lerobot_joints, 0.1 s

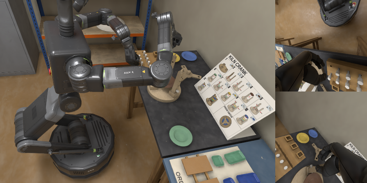R joints 101 23 -72 86 66 -87 50, 583 -48 1061, 0 1 -100, 98 19 0, 21, tips 15 28 125, 24 64 125, 6 64 125, -10 41 66, -21 39 59. L joints 86 33 -79 125 65 -80 -59, 432 45 916, 78 6 -62, 46 61 64, 21, tips 15 -29 125, 24 -64 125, 6 -64 126, -10 -40 66, -22 -39 59. Torso joints 234. Base. Camera -35 -819 1669, 35 59 -73, 91 -40 11
{"right_j1.pos": 101.5, "right_j2.pos": 23.0, "right_j3.pos": -71.8, "right_j4.pos": 86.3, "right_j5.pos": 65.7, "right_j6.pos": -86.6, "right_j7.pos": 49.7, "right_grip.pos": 22, "right_thumb_x.pos": 15.2, "right_thumb_y.pos": 28.3, "right_thumb_z.pos": 124.6, "right_index_x.pos": 23.6, "right_index_y.pos": 64.1, "right_index_z.pos": 125.0, "right_middle_x.pos": 6.3, "right_middle_y.pos": 64.5, "right_middle_z.pos": 124.8, "right_ring_x.pos": -10.0, "right_ring_y.pos": 40.6, "right_ring_z.pos": 65.7, "right_little_x.pos": -20.9, "right_little_y.pos": 39.2, "right_little_z.pos": 59.3, "left_j1.pos": 85.6, "left_j2.pos": 32.8, "left_j3.pos": -79.0, "left_j4.pos": 125.3, "left_j5.pos": 65.4, "left_j6.pos": -80.3, "left_j7.pos": -58.6, "left_grip.pos": 21, "left_thumb_x.pos": 14.7, "left_thumb_y.pos": -29.0, "left_thumb_z.pos": 124.7, "left_index_x.pos": 24.3, "left_index_y.pos": -64.5, "left_index_z.pos": 125.5, "left_middle_x.pos": 6.1, "left_middle_y.pos": -64.5, "left_middle_z.pos": 125.5, "left_ring_x.pos": -9.5, "left_ring_y.pos": -40.4, "left_ring_z.pos": 65.6, "left_little_x.pos": -21.6, "left_little_y.pos": -38.9, "left_little_z.pos": 59.4, "t1.pos": 233.7, "forward.pos": 0.0, "left.pos": 0.0, "turn_left.pos": 0.0}

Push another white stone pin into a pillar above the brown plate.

{"right_j1.pos": 98.1, "right_j2.pos": 19.5, "right_j3.pos": -75.9, "right_j4.pos": 89.1, "right_j5.pos": 61.3, "right_j6.pos": -84.5, "right_j7.pos": 56.9, "right_grip.pos": 22, "right_thumb_x.pos": 15.3, "right_thumb_y.pos": 27.8, "right_thumb_z.pos": 125.0, "right_index_x.pos": 23.6, "right_index_y.pos": 64.8, "right_index_z.pos": 124.9, "right_middle_x.pos": 6.3, "right_middle_y.pos": 65.0, "right_middle_z.pos": 124.7, "right_ring_x.pos": -10.1, "right_ring_y.pos": 40.9, "right_ring_z.pos": 65.9, "right_little_x.pos": -20.5, "right_little_y.pos": 39.1, "right_little_z.pos": 59.7, "left_j1.pos": 83.5, "left_j2.pos": 40.9, "left_j3.pos": -72.3, "left_j4.pos": 111.2, "left_j5.pos": 85.6, "left_j6.pos": -77.8, "left_j7.pos": -65.0, "left_grip.pos": 22, "left_thumb_x.pos": 14.6, "left_thumb_y.pos": -29.0, "left_thumb_z.pos": 124.7, "left_index_x.pos": 24.3, "left_index_y.pos": -64.5, "left_index_z.pos": 125.5, "left_middle_x.pos": 6.0, "left_middle_y.pos": -64.5, "left_middle_z.pos": 125.5, "left_ring_x.pos": -9.5, "left_ring_y.pos": -40.2, "left_ring_z.pos": 65.2, "left_little_x.pos": -21.4, "left_little_y.pos": -39.0, "left_little_z.pos": 59.5, "t1.pos": 235.1, "forward.pos": -0.1, "left.pos": 0.2, "turn_left.pos": 0.0}
